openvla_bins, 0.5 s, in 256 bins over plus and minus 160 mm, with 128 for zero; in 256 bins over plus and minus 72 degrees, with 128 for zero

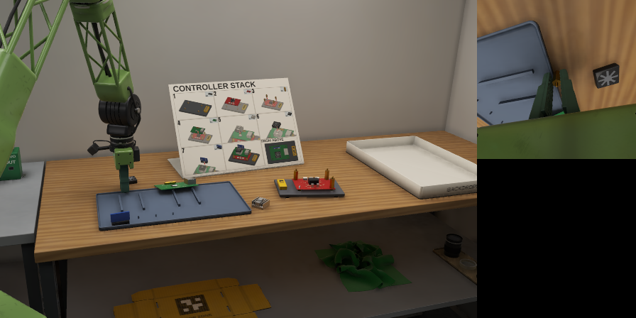R -323 93 1450, -2 94 33, -30 -32 90, 15. Base. Camera 1402, 2 -94 -33

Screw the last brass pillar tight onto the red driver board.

131 109 122 128 125 127 16 128 128 128
